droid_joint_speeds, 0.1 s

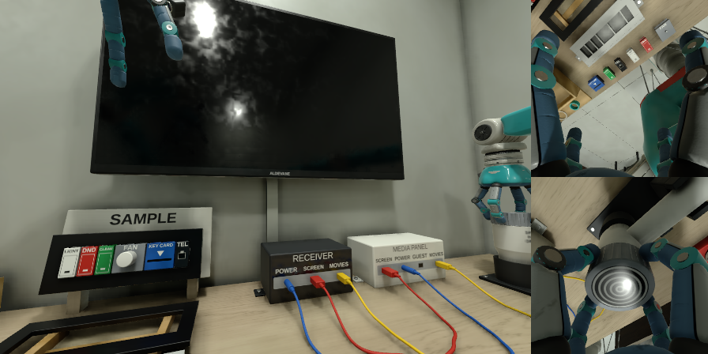R joints 87 98 -92 52 110 -90 156, 384 -730 157, 0 0 -100, -100 7 0, 54, tips 0 -33 123, 33 0 123, 0 34 123, -34 0 123. L joints 136 50 -81 95 -45 98 -13, 346 78 361, 0 0 -100, 0 -100 0, 126, tips 0 73 123, 73 0 123, 0 -73 123, -73 0 123. Torso joints 328. Base. Camera 162 -29 218, 94 -32 9, -32 -95 0

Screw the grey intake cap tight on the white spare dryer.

[0.00, 0.01, 0.00, 0.02, 0.00, 0.00, 0.01, 0.69, 0.000, -0.054, 0.015, 0.076, 0.000, 0.029, 0.000, 0.075, 0.027, -0.077, 0.000, 0.033, 0.00, 0.00, 0.00, 0.00, 0.00, 0.00, 0.00, 0.00, 0.000, 0.000, 0.000, 0.000, 0.000, 0.000, 0.000, 0.000, 0.000, 0.000, 0.000, 0.000, 0.000, 0.000, 0.000, 0.00]
